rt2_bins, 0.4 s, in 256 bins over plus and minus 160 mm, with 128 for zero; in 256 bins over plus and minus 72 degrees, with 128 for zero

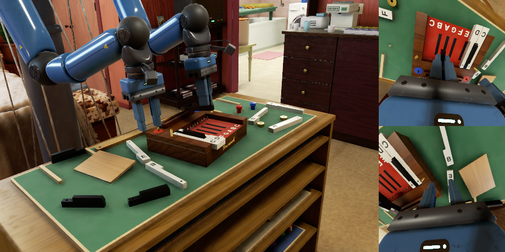R 538 -148 114, 8 2 -100, -35 -94 -5, 33. L 594 32 131, 15 -4 -99, 8 -100 6, 9. Base. Camera 1075 -719 423, -54 75 -38, 82 57 -5

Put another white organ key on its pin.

0 115 119 93 126 134 124 166 155 78 112 131 134 122 255 128 128 128
